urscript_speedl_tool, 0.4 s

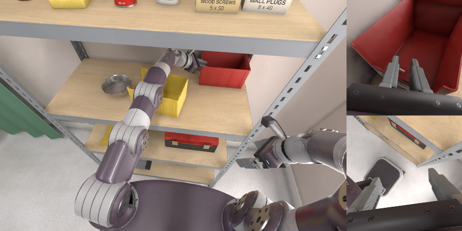R 264 520 218, -25 92 31, 78 0 63, 94. L 169 534 715, 80 48 35, 25 25 -93, 24. Camera 610, 0 81 59, 100 0 0

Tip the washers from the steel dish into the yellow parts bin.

speedl(in_tool([0.000, 0.000, 0.000, 0.00, 0.00, 0.00]), a=5) # right
rq_move(0) # right
speedl(in_tool([0.000, -0.008, -0.011, 0.00, 0.00, 0.00]), a=5) # left
rq_move(189) # left
